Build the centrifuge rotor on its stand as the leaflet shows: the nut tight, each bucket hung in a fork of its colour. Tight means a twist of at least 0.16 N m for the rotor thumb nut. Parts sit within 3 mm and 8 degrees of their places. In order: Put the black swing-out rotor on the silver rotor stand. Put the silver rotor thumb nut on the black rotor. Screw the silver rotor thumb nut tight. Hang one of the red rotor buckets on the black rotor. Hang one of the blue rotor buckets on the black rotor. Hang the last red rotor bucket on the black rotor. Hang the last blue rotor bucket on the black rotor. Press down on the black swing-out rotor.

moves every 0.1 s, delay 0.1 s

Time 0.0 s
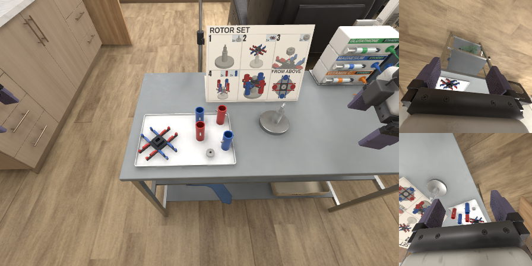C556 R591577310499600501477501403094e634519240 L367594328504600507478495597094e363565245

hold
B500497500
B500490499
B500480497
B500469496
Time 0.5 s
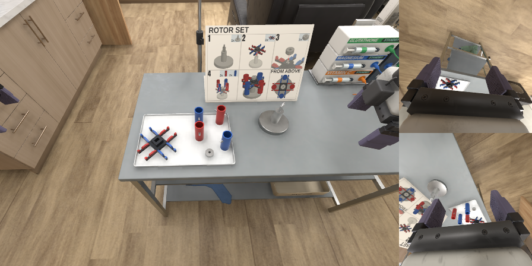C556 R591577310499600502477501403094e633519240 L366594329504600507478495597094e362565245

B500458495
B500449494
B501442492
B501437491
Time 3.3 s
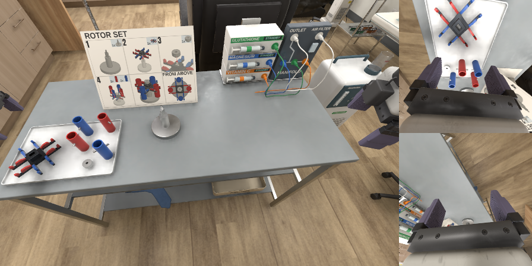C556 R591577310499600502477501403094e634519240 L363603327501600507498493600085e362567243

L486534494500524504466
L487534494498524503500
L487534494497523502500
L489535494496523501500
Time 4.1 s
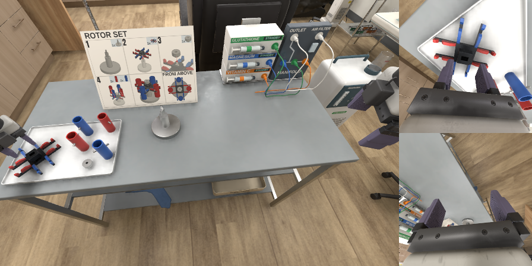C556 R591577310499600501477501403094e634519240 L354629322500600501557499582047e361576241

L500502501
hold
hold
hold
L500509499
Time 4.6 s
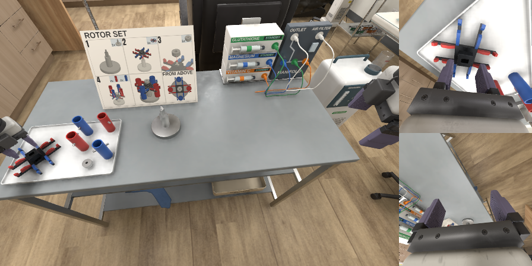C556 R591576310499600502477501403094e634519240 L354630322500600500560500580047e361575241

L500518498
L500522498
L501519499
L500515500
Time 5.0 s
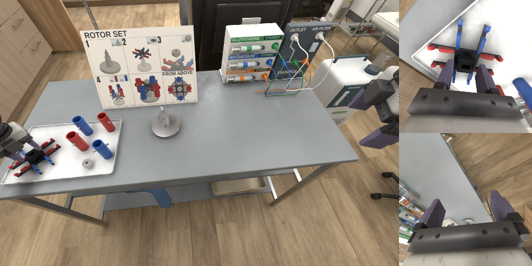C556 R591576310499600501477501403094e634519240 L354637322500600500560500580047e361577241

L500512500
L500507500
hold
hold
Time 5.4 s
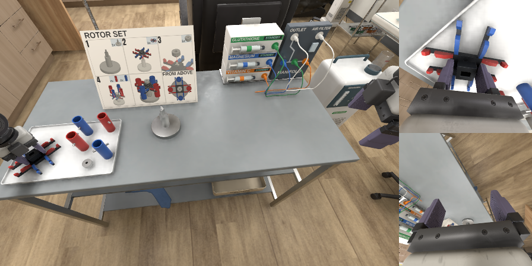C556 R591576310499600501477501403094e634519240 L354641322500600500560500580047e362579242

L500500500500501500479
hold
hold
hold
hold
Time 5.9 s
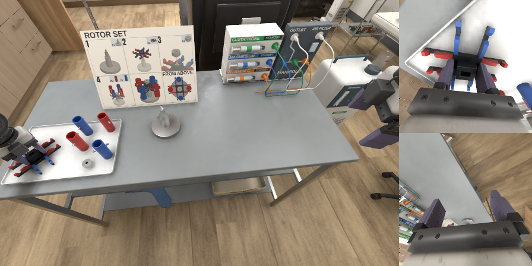C556 R591576310499600501477501403094e634519240 L354641322500600500561500580047e362579242

hold
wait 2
L500498500
L499491500
L499482500
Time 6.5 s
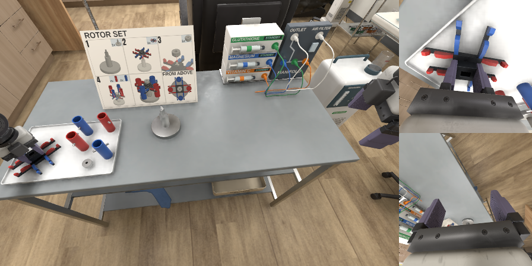C556 R591576310499600502477501403094e634519240 L354641322500600500561500580034e362579242

L499471501
L503464502
L515463505500499500500
L529466509499498500500
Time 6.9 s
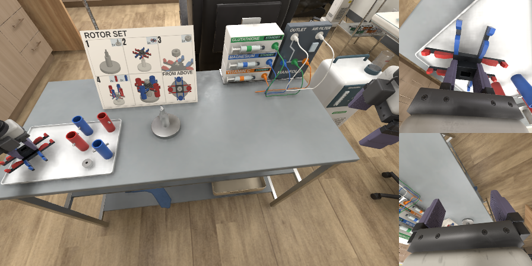C556 R591576310499600501477501403094e634519240 L354631322500600500561500580034e361576241

L542471514
L549476516500498499500e509491518
L552480517e511491520
L553482516500498500500e513491522
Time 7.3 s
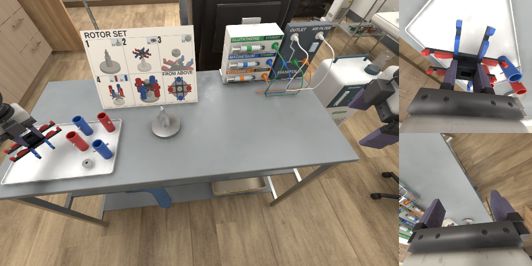C556 R591576310499600501477501403094e633519240 L370619327500600500558500581034e363572246

L553484516
L553483517500498500500
L553484517
L553485517500498500500
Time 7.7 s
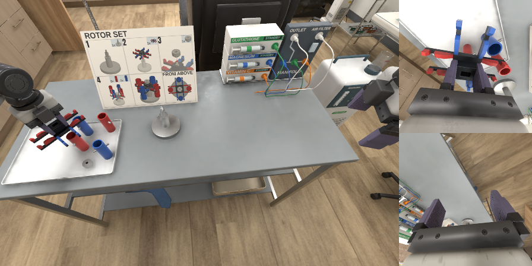C556 R591577310499600501477501403094e634519240 L391612334500600500556500583034e369570256

L553486517500498500500
L553486517500498499500e527493528
L554486517500498499500e530490528
L554487517
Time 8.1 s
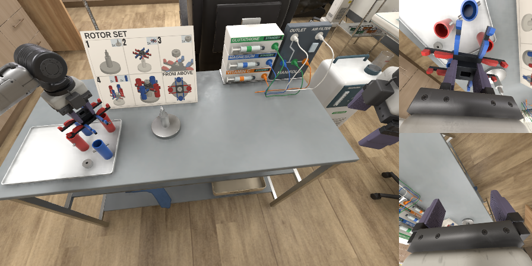C556 R591577310499600501477501403094e634519241 L413606341500600499554500584034e379568267

L554488517500498500500
L554488517
L554489517501498500500
L554489517501498500500
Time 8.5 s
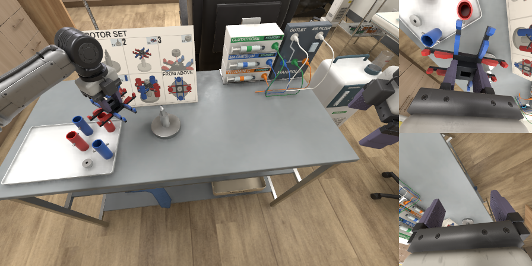C556 R591576310499600501477501403094e634519240 L435601348500600499552501586034e394565279

L554491517e546492522
L553494516500499500500e548492520
L544498513500498500500e541495515
L532501510
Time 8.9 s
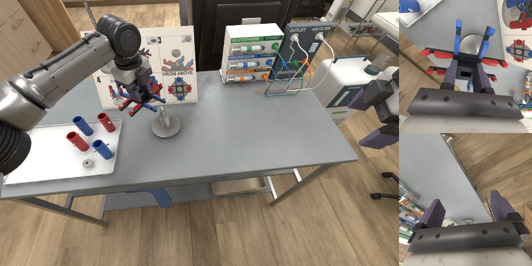C556 R591577310499600501477501403094e634519240 L458598356500600500550500587034e412562288

L517503506
L507504503
hold
hold
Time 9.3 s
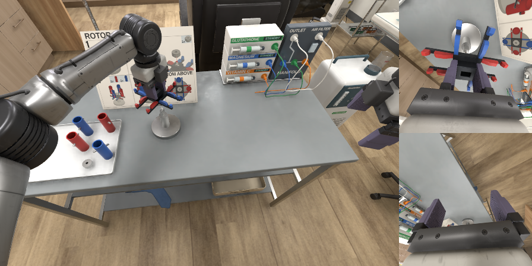C556 R591577310499600501477501403094e634519241 L467599358500600500549500587034e421563291

hold
L499505502500502500500
L498511503500504500500
L499512503500504500500
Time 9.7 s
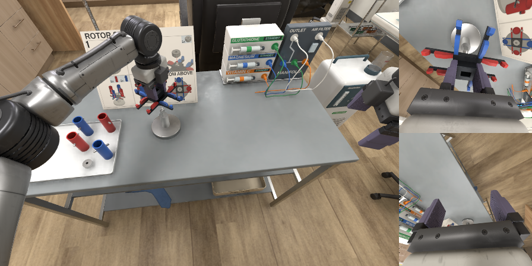C556 R591577310499600501477501403094e634519240 L467601359500600500550500587034e421563291

L499507502501503500500
hold
hold
hold
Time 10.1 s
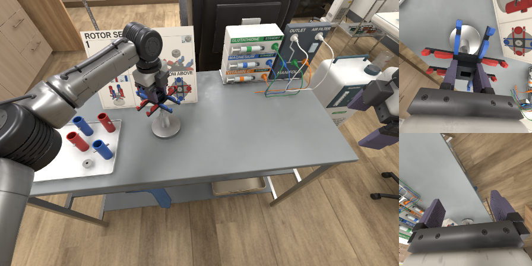C556 R591577310499600501477501403094e634519240 L466604360500600500553500585034e421565292

L502506499500501500500
L504514498500503500500
L503523498
L502526498500502500500
L501523499
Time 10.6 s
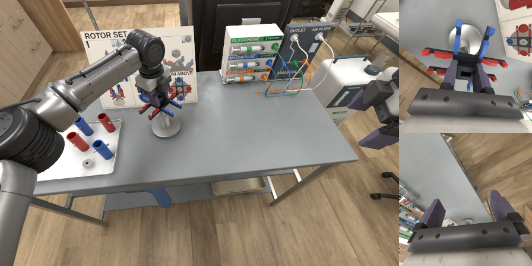C556 R591577310499600501477501403094e634519240 L467609359500600500556500583034e421568292

L501517500
L500515501
L500517501
L500516500e500506500
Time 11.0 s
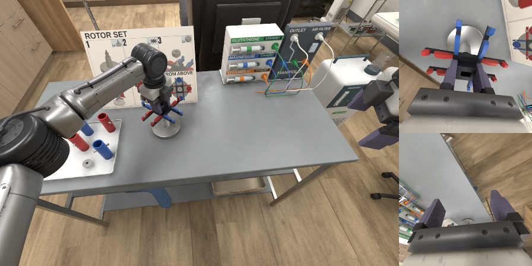C556 R591577310499600501477501403094e634519240 L467618359500600500556500583034e421573292

L500512500500501500500e500504500
L500506501500508500500e501500501
L500502501500514500500
L500500501500512500500
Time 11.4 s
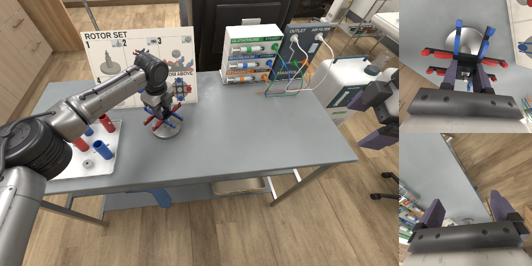C556 R591577310499600501477501403094e634519240 L467622359500600500559500581034e421574291

hold
L501500500500498500500
L501500500500493500500
L501500500500493500500
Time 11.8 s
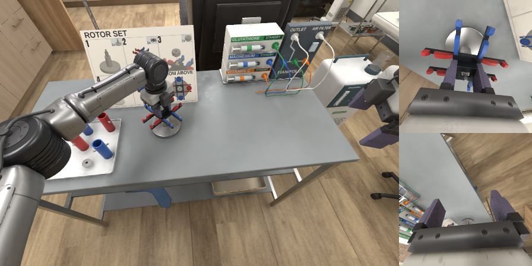C556 R591576310499600502477501403094e634519240 L467622359500600500565500576034e421574292

hold
L500500500500499500500
hold
L500501500500500500514
hold
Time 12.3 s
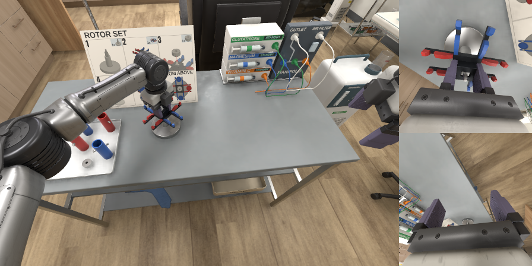C556 R591576310499600501477501403094e634519240 L467622359500600500560500580034e421574291

hold
hold
hold
hold
